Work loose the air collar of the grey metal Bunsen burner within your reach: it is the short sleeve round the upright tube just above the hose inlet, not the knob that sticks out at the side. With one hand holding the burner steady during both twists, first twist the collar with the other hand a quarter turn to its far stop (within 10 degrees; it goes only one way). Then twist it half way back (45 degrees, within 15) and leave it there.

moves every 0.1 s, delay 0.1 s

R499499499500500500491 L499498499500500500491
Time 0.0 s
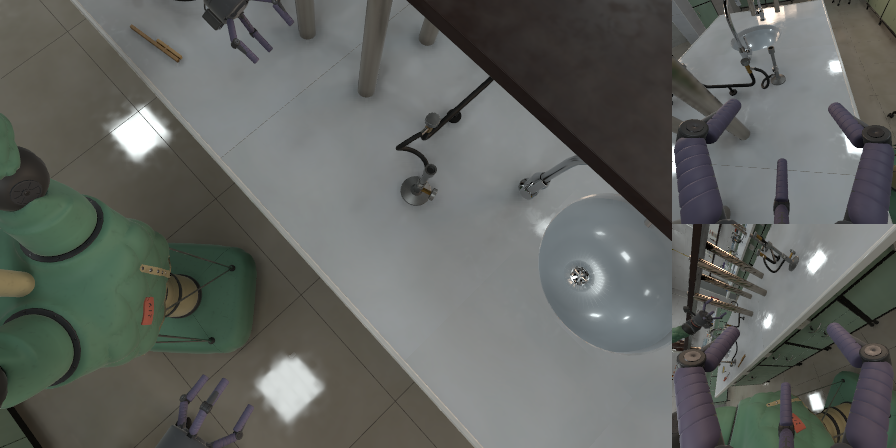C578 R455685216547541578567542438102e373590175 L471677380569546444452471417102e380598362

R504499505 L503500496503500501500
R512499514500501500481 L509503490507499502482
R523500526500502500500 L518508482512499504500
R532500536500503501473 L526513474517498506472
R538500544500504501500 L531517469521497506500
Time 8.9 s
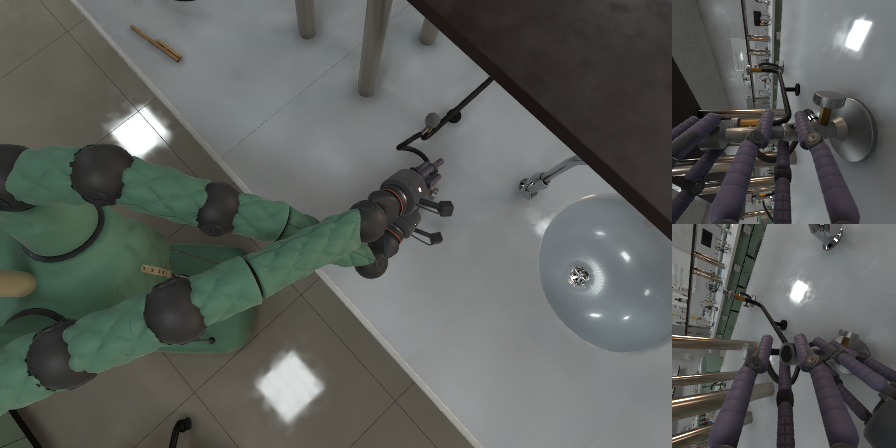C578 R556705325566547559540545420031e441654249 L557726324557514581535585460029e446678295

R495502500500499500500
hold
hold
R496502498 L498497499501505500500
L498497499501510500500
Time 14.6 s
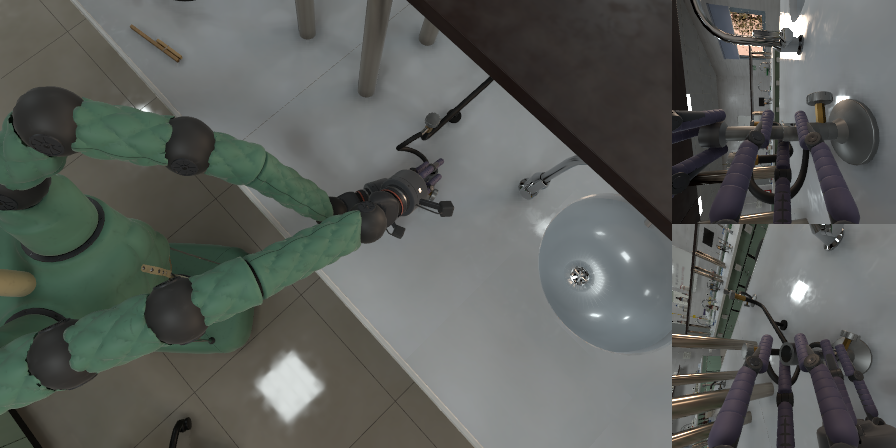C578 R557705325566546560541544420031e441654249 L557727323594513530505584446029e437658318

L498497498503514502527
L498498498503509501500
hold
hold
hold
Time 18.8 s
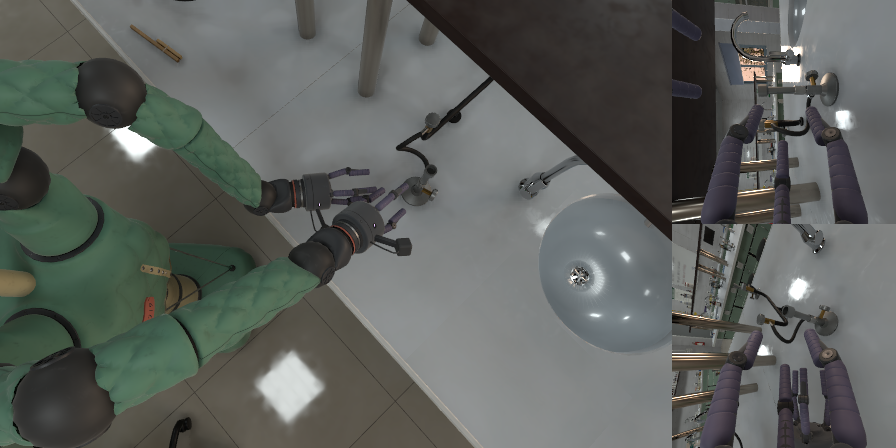C578 R532688304565547560541544420056e430613226 L521715318598514515495586449057e417633328

done
